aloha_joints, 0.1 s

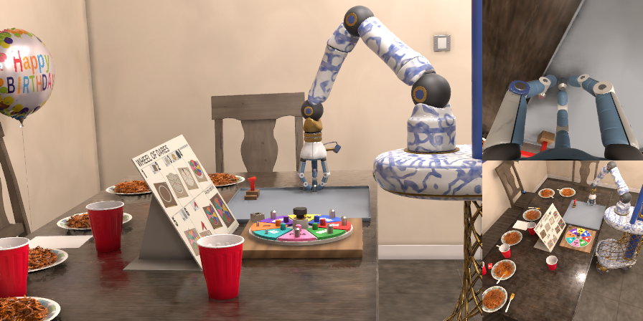R joints 41 44 11 112 -18 25 -107, 421 -224 786, 1 0 -100, -1 100 0, 23, tips 0 -20 147, 17 10 147, -17 9 147. Torso joints 538. Base. Camera 256 2314 1292, 16 -97 -16, -99 -15 -5
[0.719, 0.769, 0.195, 1.960, -0.316, 0.437, -1.871, 0.16, 0.000, -0.020, 0.147, 0.017, 0.010, 0.147, -0.017, 0.009, 0.147, 0.538, 0.000, 0.000, 0.000]

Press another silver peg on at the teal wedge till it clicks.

[0.717, 0.772, 0.194, 1.960, -0.317, 0.434, -1.870, 0.17, 0.000, -0.020, 0.147, 0.017, 0.010, 0.147, -0.017, 0.010, 0.147, 0.538, 0.000, 0.000, 0.000]
